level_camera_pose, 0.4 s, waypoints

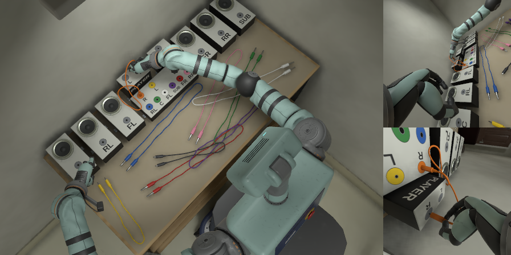R -229 1282 732, -52 57 63, -77 0 -63, 0, tips 14 32 90, 15 47 94, 5 38 53. L -326 1191 273, 1 97 26, -4 26 -97, 12, tips 14 -22 90, 14 -57 91, 6 -37 62. Base. Camera 1421, 0 94 34, 100 0 0
R443820433448557563423500437000t500500500i500500500m500500500 L418798318501597526496526403012t500500500i500500500m500500500 B500500500

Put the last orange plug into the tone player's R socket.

R443821433448558563423500437000t504520486i506477480 L418798318501597526496526403013i500499500
